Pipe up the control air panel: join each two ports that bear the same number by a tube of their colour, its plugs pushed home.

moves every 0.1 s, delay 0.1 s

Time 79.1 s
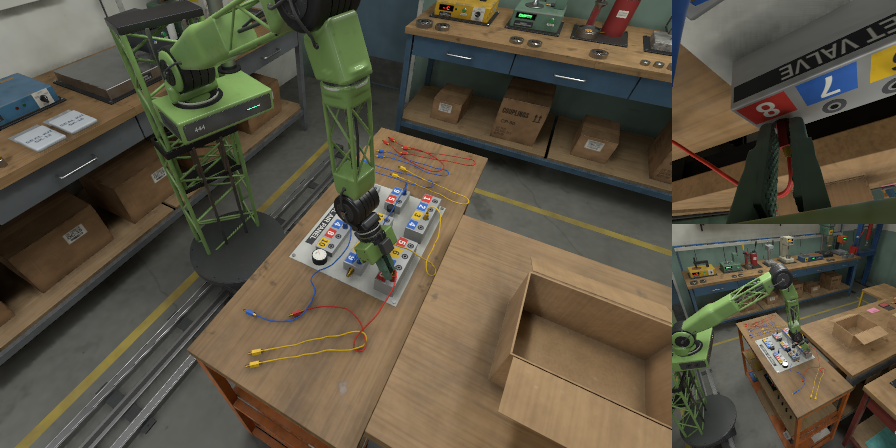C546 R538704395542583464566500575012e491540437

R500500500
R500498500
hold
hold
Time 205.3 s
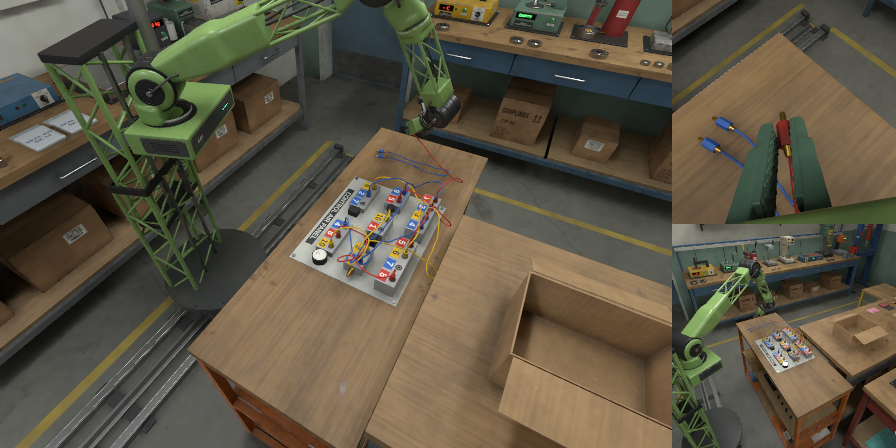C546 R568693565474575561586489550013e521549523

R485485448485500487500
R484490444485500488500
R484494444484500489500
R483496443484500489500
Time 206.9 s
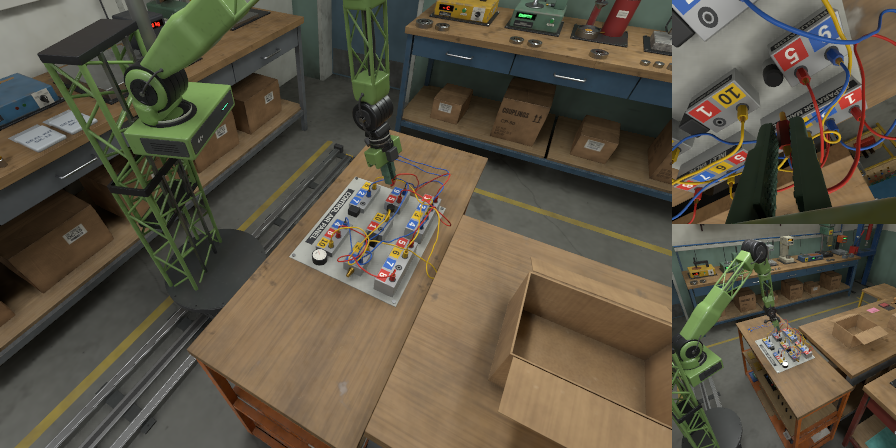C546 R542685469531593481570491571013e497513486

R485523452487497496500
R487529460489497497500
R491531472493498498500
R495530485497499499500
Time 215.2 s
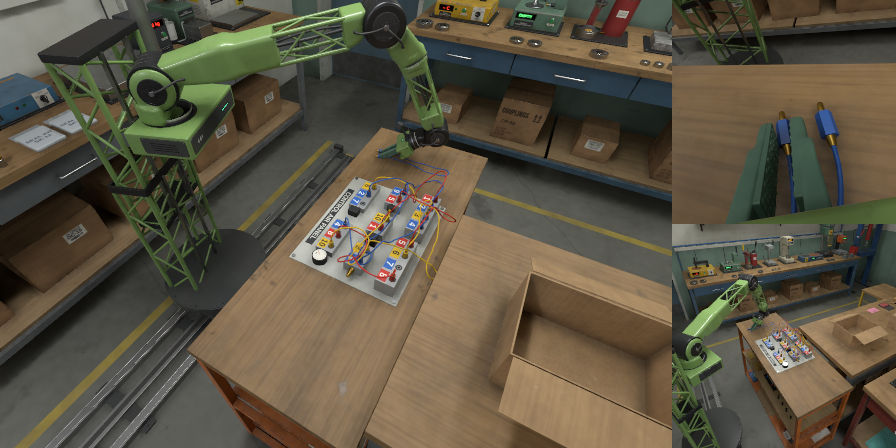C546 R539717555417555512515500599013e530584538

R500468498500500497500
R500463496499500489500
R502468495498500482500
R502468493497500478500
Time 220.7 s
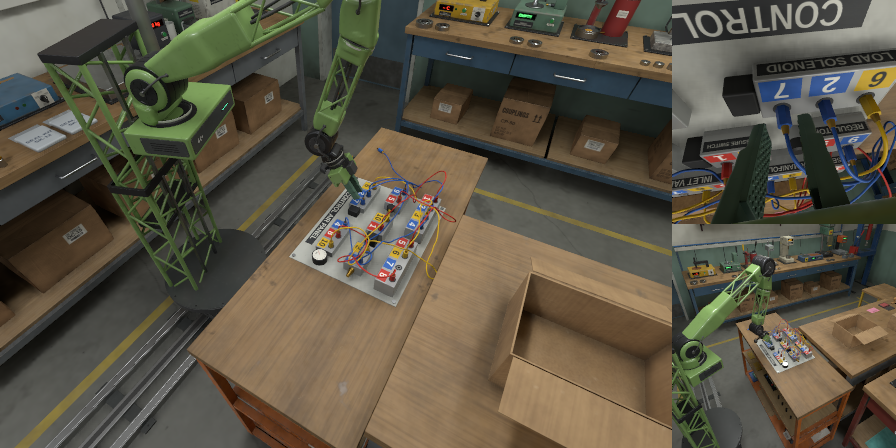C546 R518703480549586484532500595026e511535486

R503456520506510511500
R512461528508511511500
R520470540511510512500
R524480546513509513500
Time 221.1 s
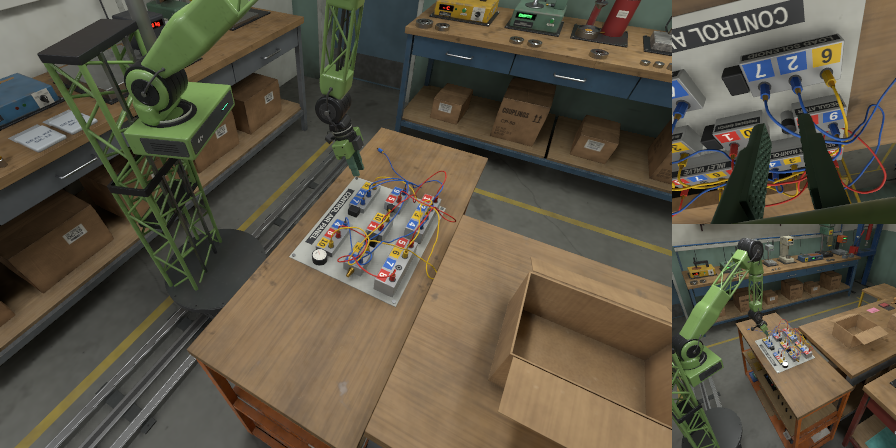C546 R518685489532593485545498589026e496510498

R525489547513509513500
R524495545513509513500
R524499546514508513500
R525500547516508514500
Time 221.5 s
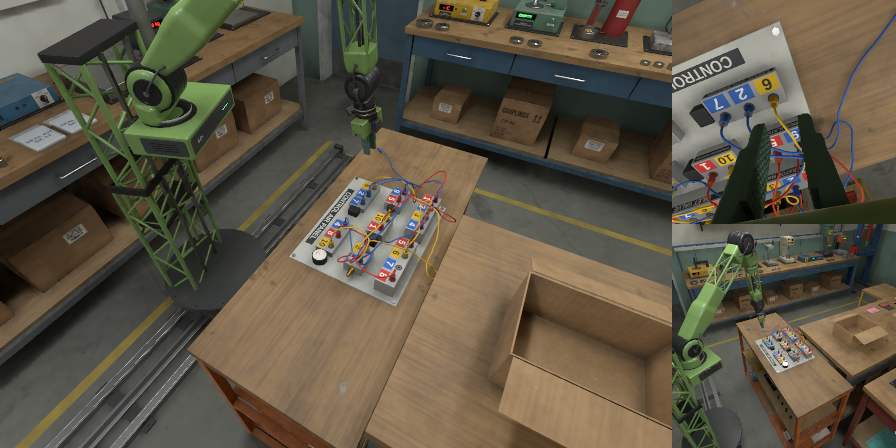C546 R528679509513599500558492581026e492504510

R524504547517508515500
R523509544518508515500
R520515541518507515500
R517519537517507515500
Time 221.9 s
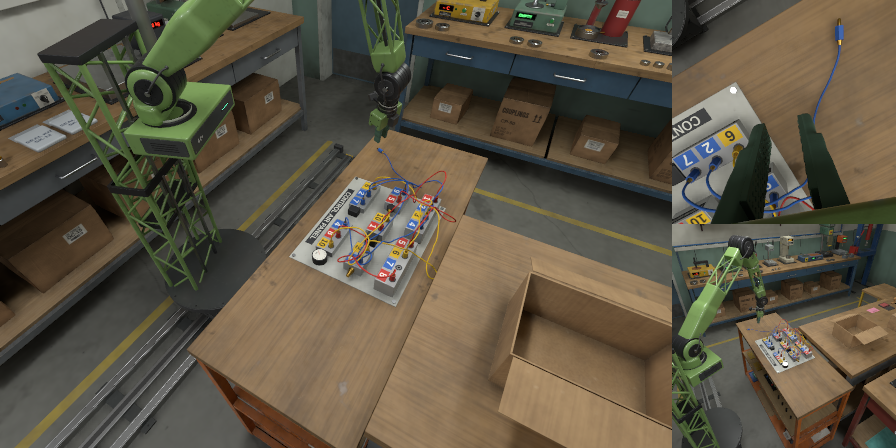C546 R537680529492597523570489571026e498512514

R515523533517507516500
R513526529517507516500
R511528524517506516500
R509529522517506516500
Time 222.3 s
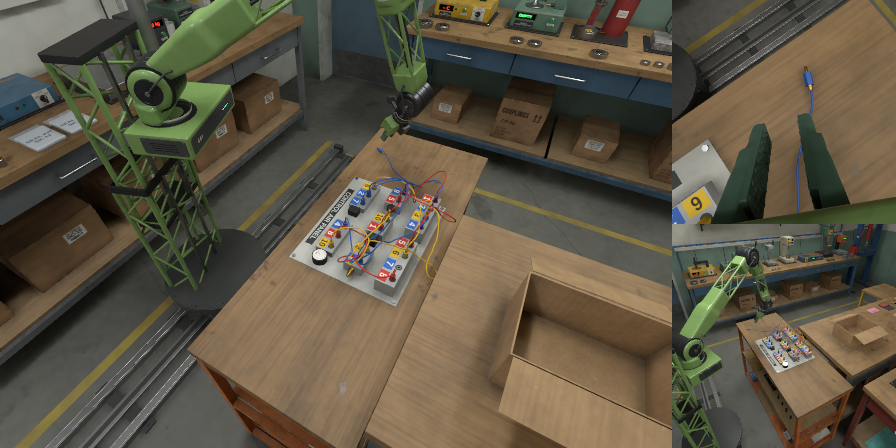C546 R544688544473584547579491561026e511530515

R507530519517506516500
R506530517516506516500
R506531513512505512500
R505530509508503507500
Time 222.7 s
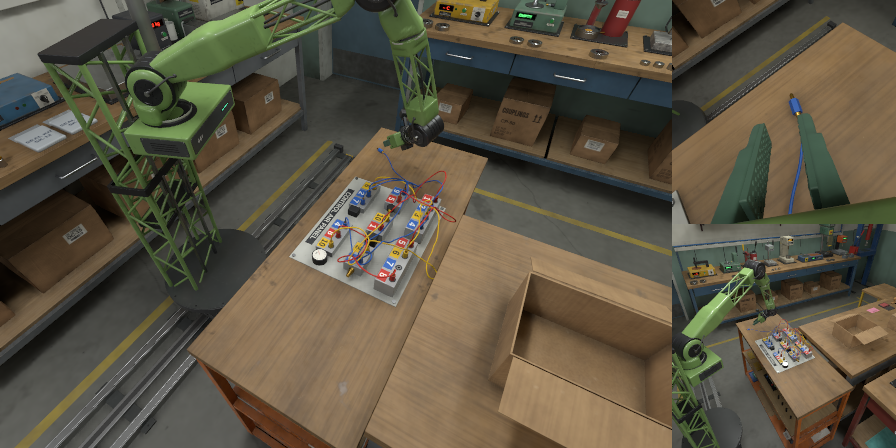C546 R547700553460562567585498552026e524556512

R502518505
hold
hold
hold
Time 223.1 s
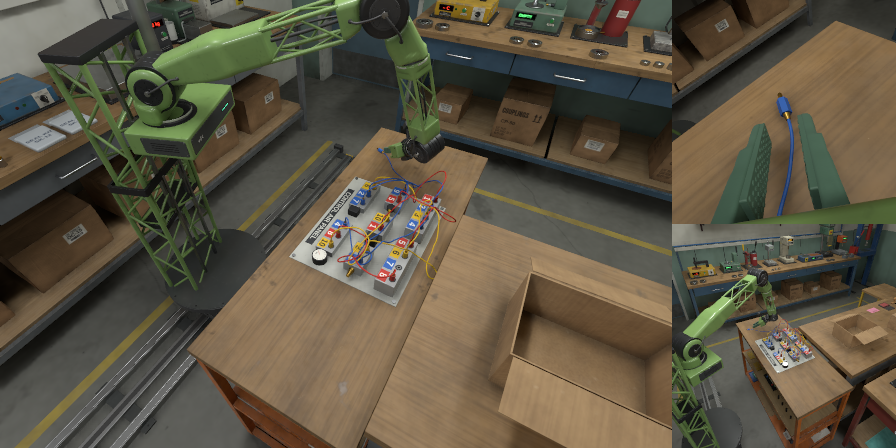C546 R548708556458555572586500550026e528567511

hold
hold
R495501508500497500500
R490503516500494500500
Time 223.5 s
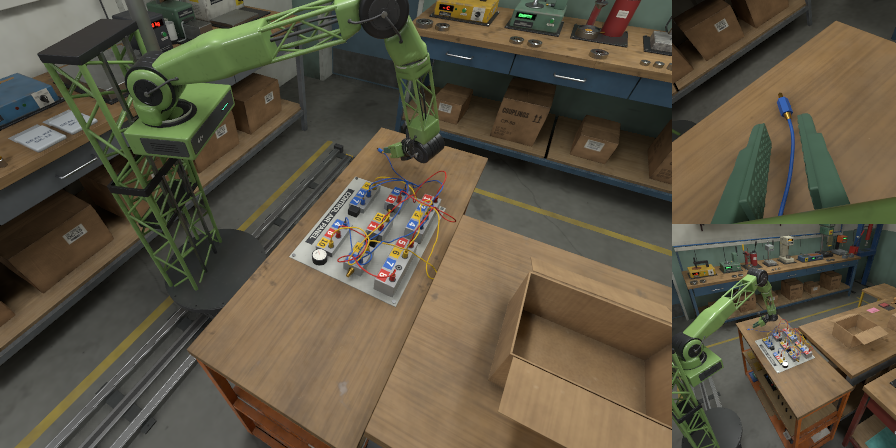C546 R548708556458555572587500550026e528567511

R487506521500492500500
R487509520500492500500
R490513516500494499500
R494515511500496499500
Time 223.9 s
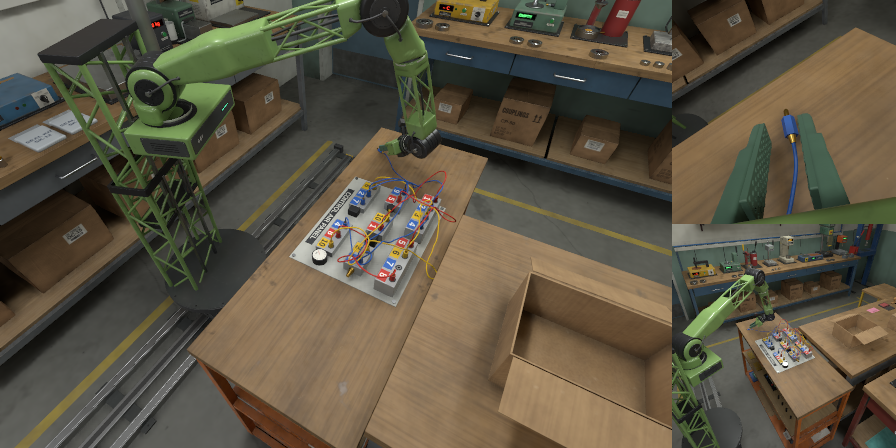C546 R543710564451555568581500559026e528569519

R497514506
R498512502
R499507501
R500502500
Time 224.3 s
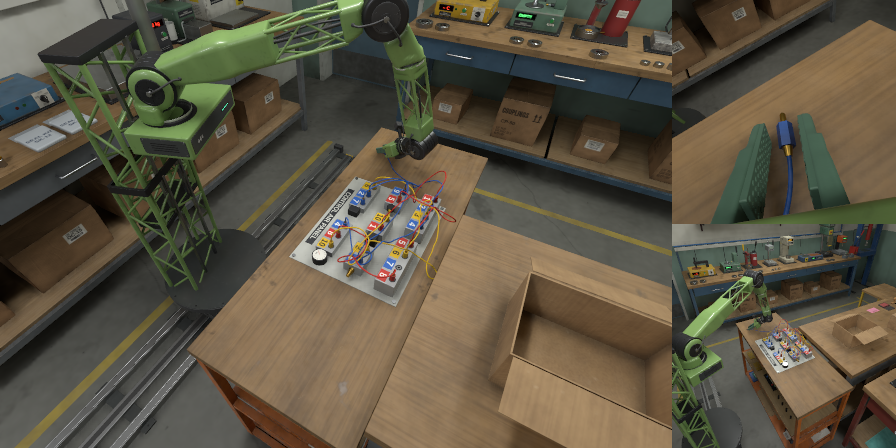C546 R541716567449555566579499562026e529574523

hold
R500500500500500500474
R500500500
hold
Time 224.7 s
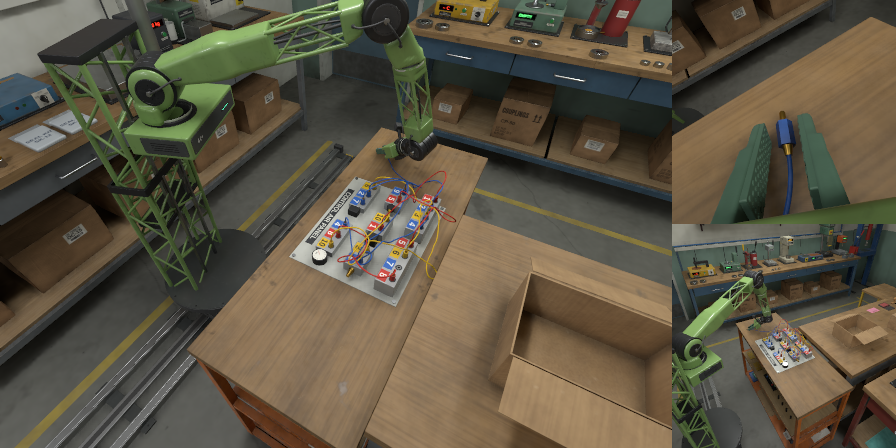C546 R541717567449555566579499562025e530575523

hold
hold
hold
hold
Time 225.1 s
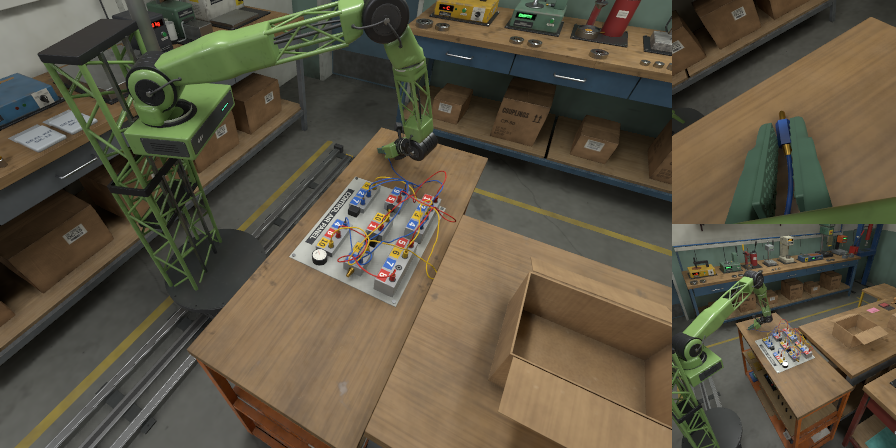C546 R541717567449555566579499562013e530575523

hold
R500485498499500500500
R500468496499500499500
R500458490496499493500
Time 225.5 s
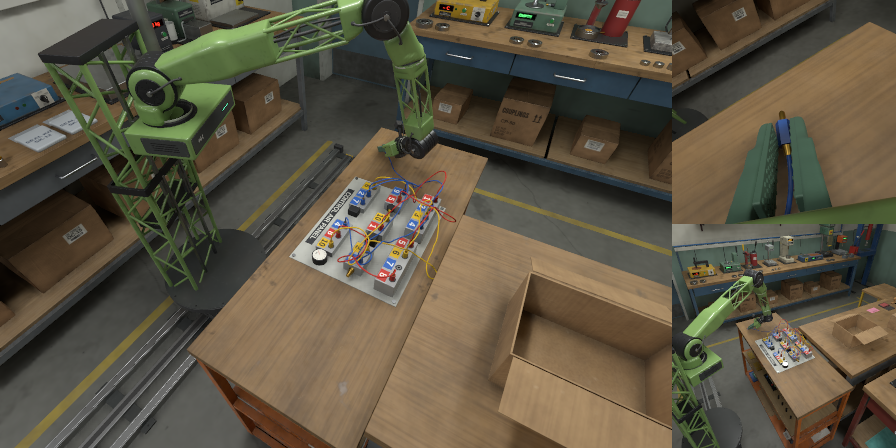C546 R541712566449556566579500562013e529572523

R502458485493499488500
R502458478491499486500
R502461472490499486500
R502470463490500487500
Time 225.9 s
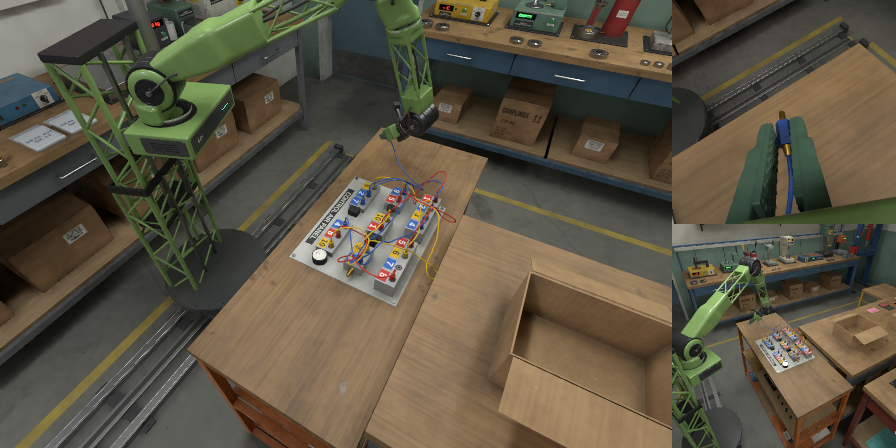C546 R542694559460570559577492563013e520548520

R501479455490502488500
R500487450490502489500
R500491448490502489500
R501494447489502489500
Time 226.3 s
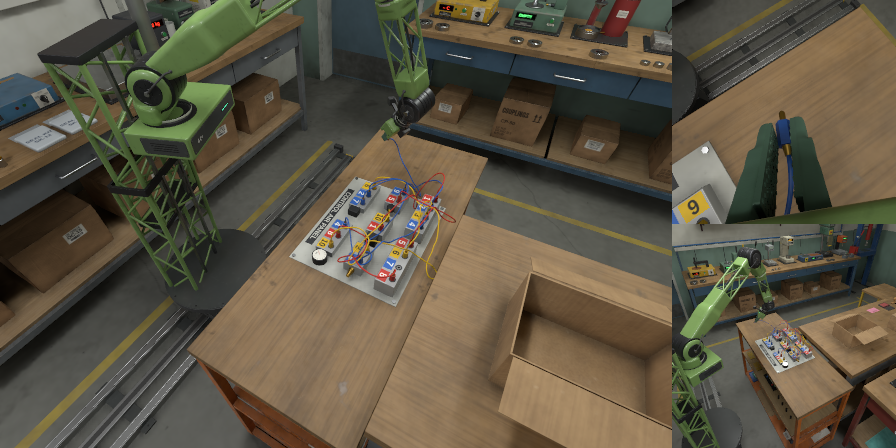C546 R542686539475584549577487562013e511529511

R501495447489502490500
R500496447489502491500
R500498446489502491500
R500499446489502490500
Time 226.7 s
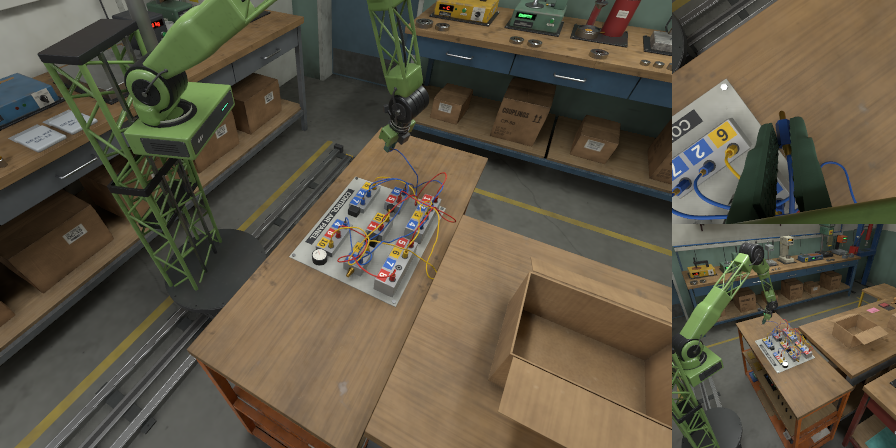C546 R543684516490593536577484562013e504520500

R500499446489501491500
R500499446488501491500
R501500445488501491500
R500501445488501492500
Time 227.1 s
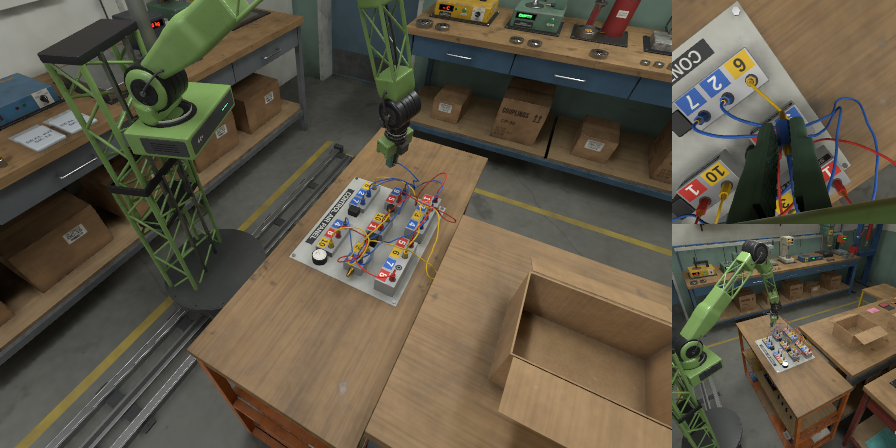C546 R544683492505598520576483563013e498515489

R500501445488501492500
R499501446488501492500
R499501445488501493500
R500502445488501493500
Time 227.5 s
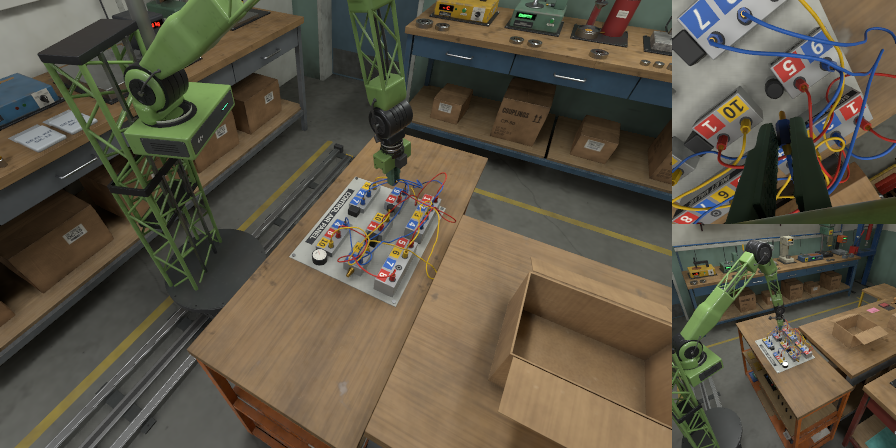C546 R544683468517599503574485565013e494513478

R500503446488501493500
R499503447488501493500
R498504448488500494500
R498506447488500494500
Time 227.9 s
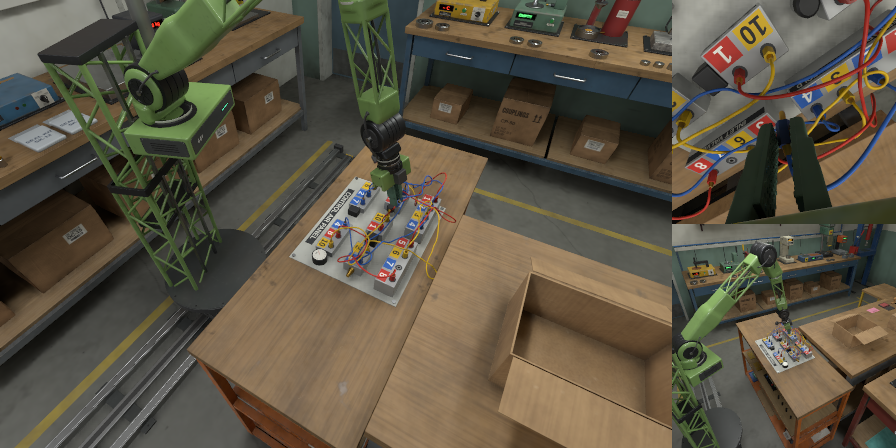C546 R544684444526595486574489566013e492514468

R498508446487501494500
R499510447487501494500
R499512448488500495500
R499517451489500496500
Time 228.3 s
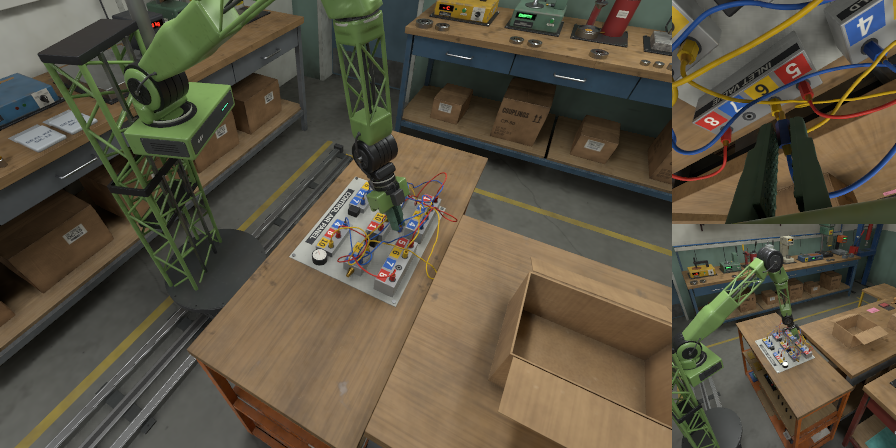C546 R544687421535589470573495568013e492519456

R499522457490500497500
R499525470494500498500
R500525484
R500516494499500500500
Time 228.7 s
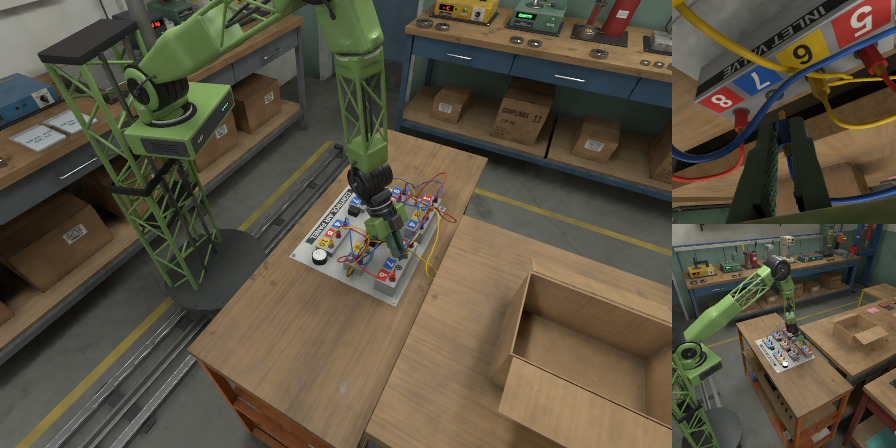C546 R544696405538583460573499568013e494530445

R500506498
hold
hold
hold
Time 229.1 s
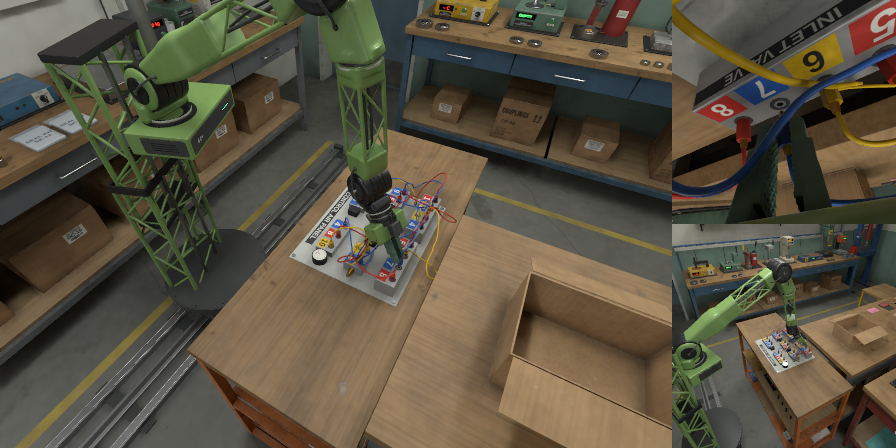C546 R544699404538583460573500568013e495534443

hold
R500503501
R500506501
R500508500
R500508500
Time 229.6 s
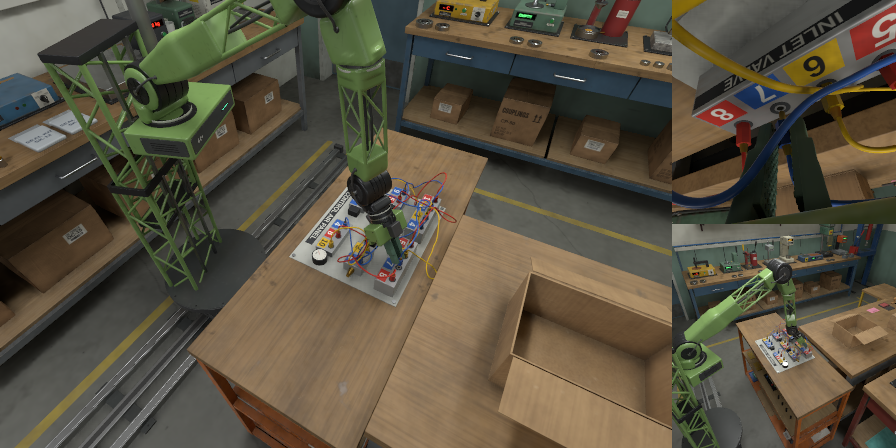C546 R544701405538583460573500568013e496535443

R500510500501500500500
R500513500
R500514500
R500516500
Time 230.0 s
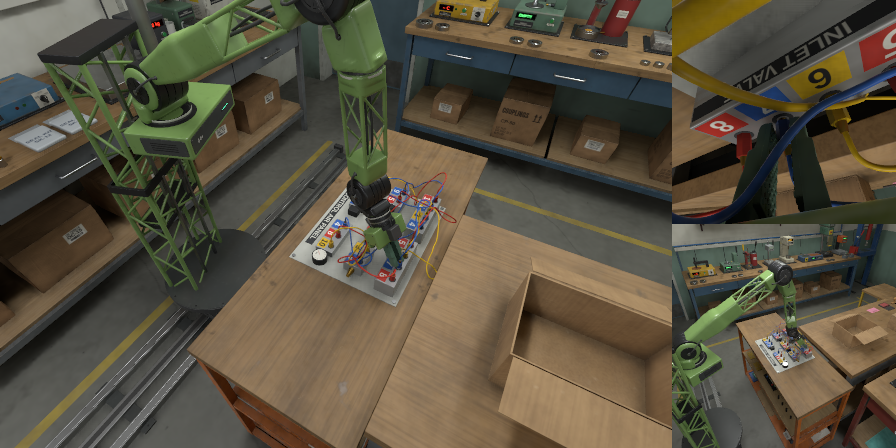C546 R544703404538583460573499568013e497538442

hold
R500512500
R500506501
R500500500
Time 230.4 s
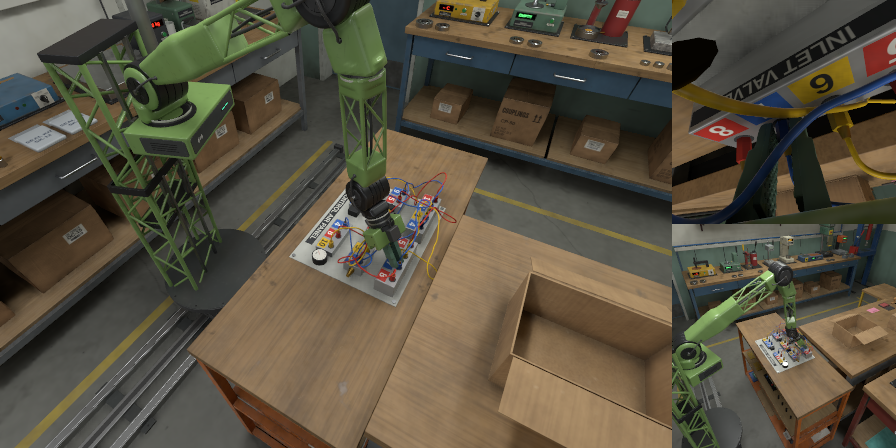C546 R544704404539582459573499568013e498539442

R500499500
hold
hold
R500498500500500500513
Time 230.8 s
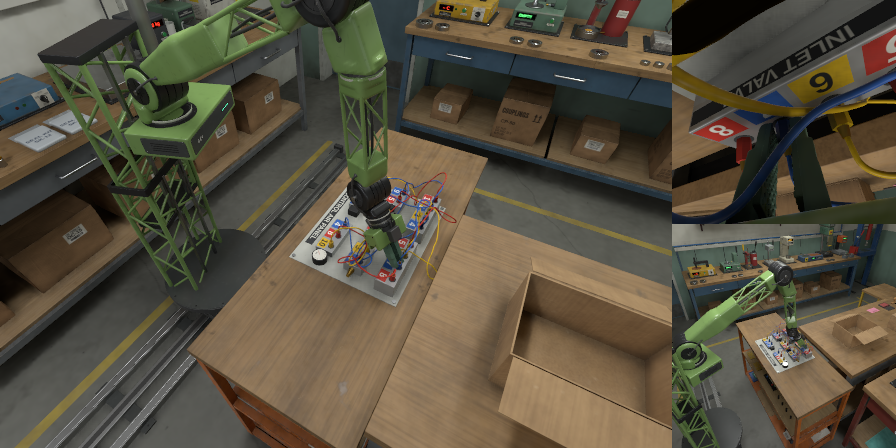C546 R544704404538584460573499568013e497538442

hold
hold
R500501501
R498495503
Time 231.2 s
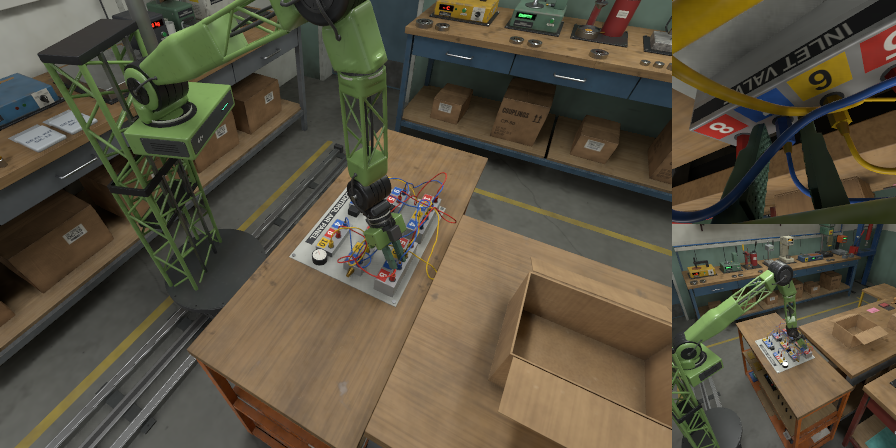C546 R544704404538584460573499568026e497538442

R493483507
R490469511500498501500
R489458513502496503500
R487456518503494504540
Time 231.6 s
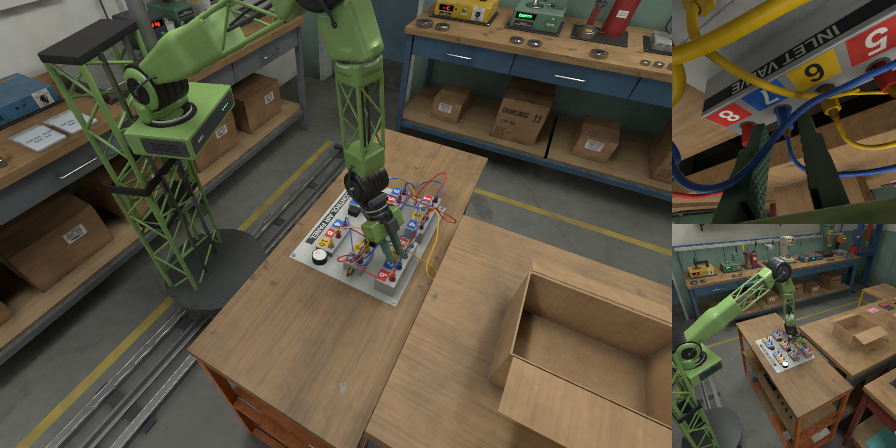C546 R541697407538584461572500569026e494531444

R481460527504493505540
R476471538504493505540
R471482546504494505540
R468491552504493505540
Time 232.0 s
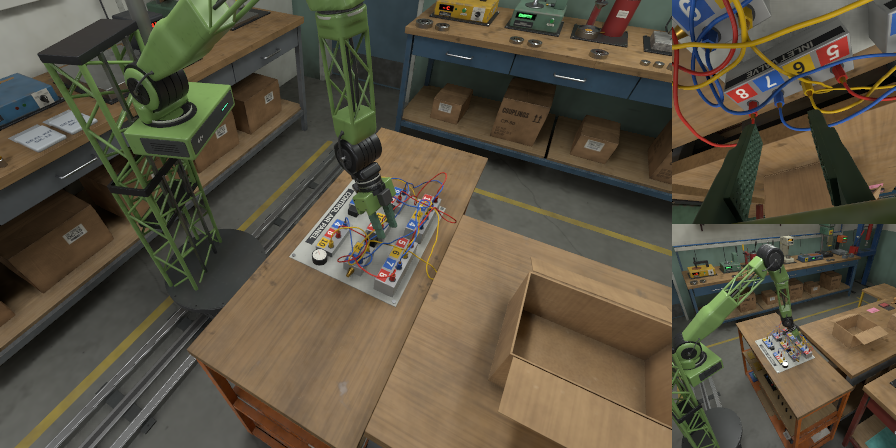C546 R533680419536588468565501576050e484513452

R467496553504493505539
R466498553504493505500
R466499554504493505500
R467499552504493505500
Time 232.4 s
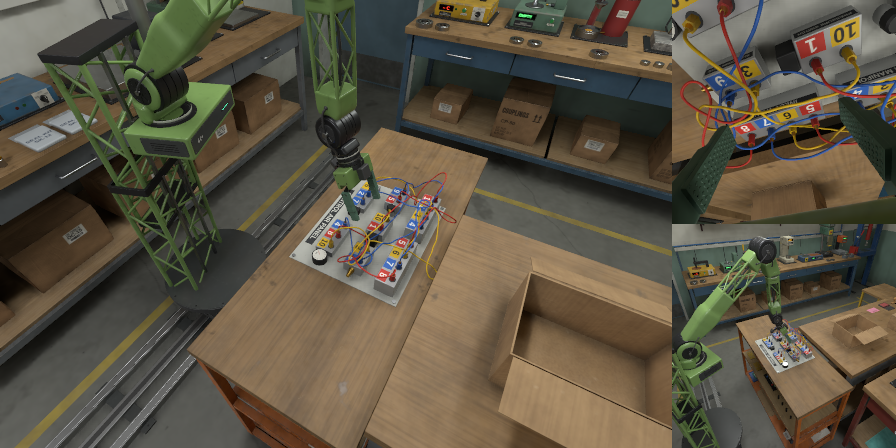C546 R518677441532592477557501582104e482505462

R469500549504494505500
R473501542503495504500
R479501535502497503500
R486501523
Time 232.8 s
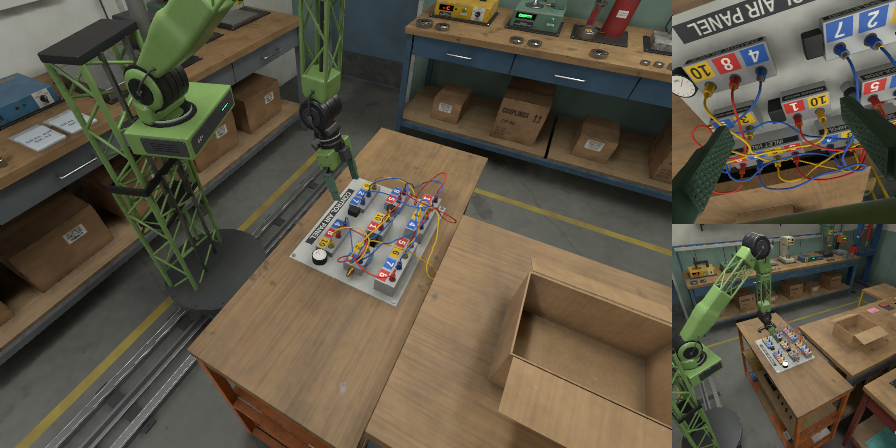C546 R504676461528595484549500587104e482501473

R494501510
hold
hold
hold
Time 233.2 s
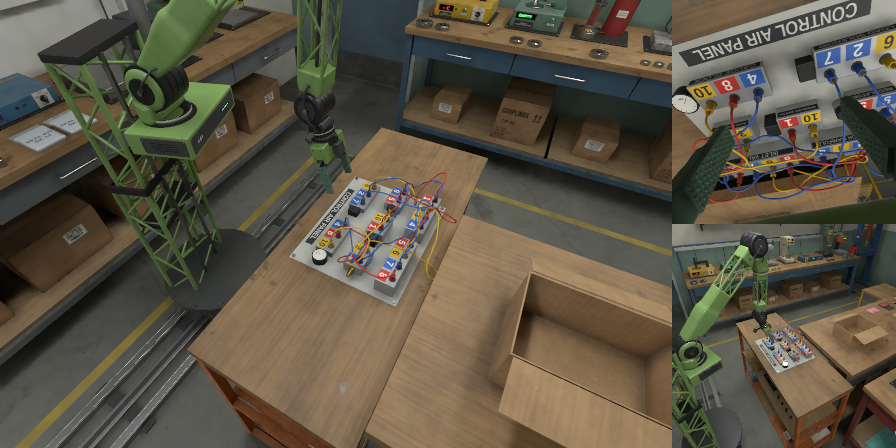C546 R501677467527595485549500587104e484501477

R500500500
hold
hold
hold
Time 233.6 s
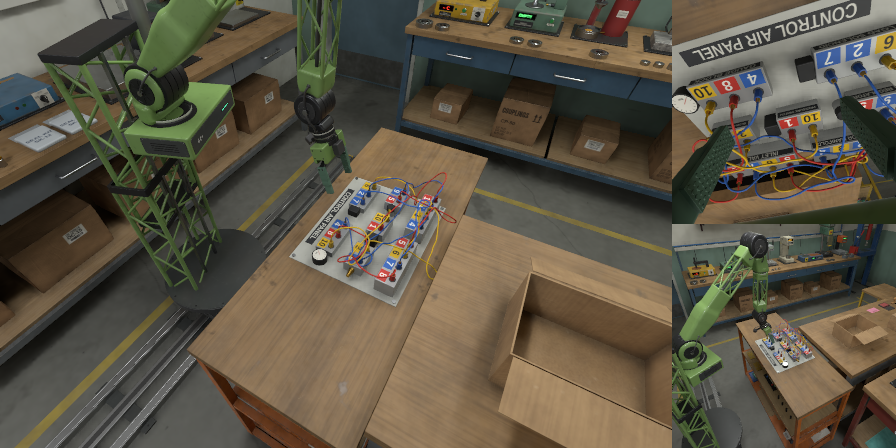C546 R501677467527595485549500587104e483501477

hold
hold
hold
hold
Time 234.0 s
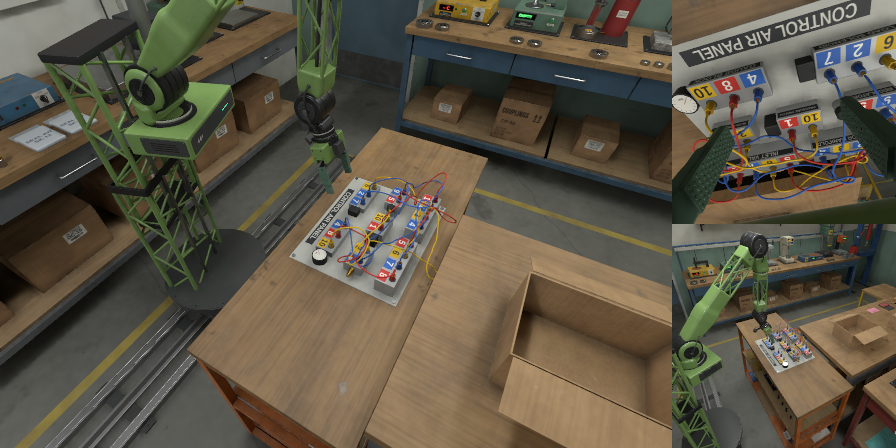C546 R501677467527595485549500587104e483501477

done
